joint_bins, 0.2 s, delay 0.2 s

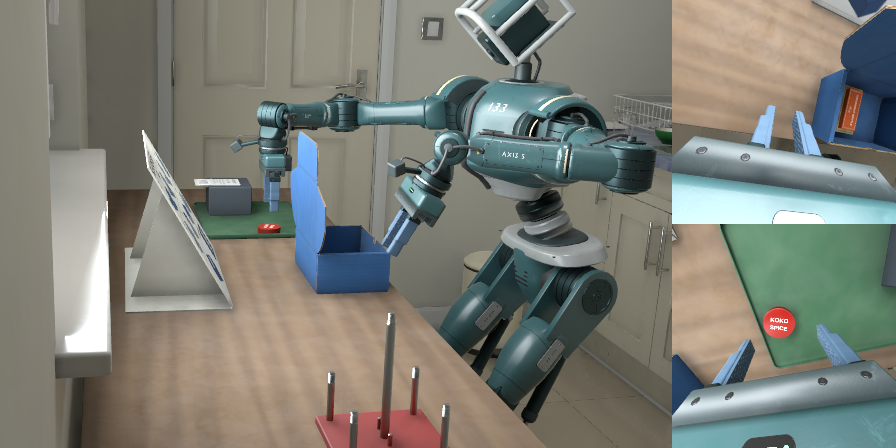R joints 81 43 -78 83 -98 96 -133, 533 -252 878, 0 -1 -100, -14 -99 1, 88. L joints 97 78 -94 115 84 -65 34, 474 329 928, 43 -17 -88, -12 -98 13, 26. Torso joints 320. Base. Camera 1149 1817 1376, -34 -91 -25, -94 34 4

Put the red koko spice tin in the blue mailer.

126 128 129 128 125 127 172 204 128 128 128 128 128 128 128 60 128 128 128 128
